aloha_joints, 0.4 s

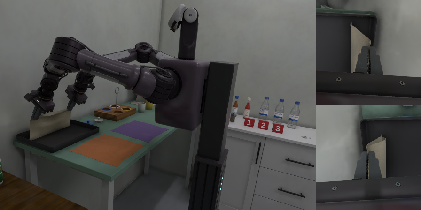R joints 110 -5 -123 63 -57 5 73, 671 38 119, 50 0 -87, -87 0 -50, 2. L joints 114 40 -123 86 -52 -3 47, 669 250 120, 50 0 -87, 87 1 50, 2. Torso joints 712. Base. Camera -256 950 489, 39 -88 -25, -90 -43 8
[1.985, 0.702, -2.151, 1.506, -0.916, -0.050, 0.822, 0.02, 1.928, -0.096, -2.152, 1.102, -0.990, 0.085, 1.274, 0.02, 0.712, 0.000, 0.000, 0.000]

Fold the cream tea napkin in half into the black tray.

[1.962, 0.759, -2.133, 1.596, -0.919, -0.118, 0.835, 0.00, 1.922, -0.065, -2.138, 1.206, -0.992, 0.020, 1.328, 0.00, 0.711, 0.000, 0.000, 0.000]
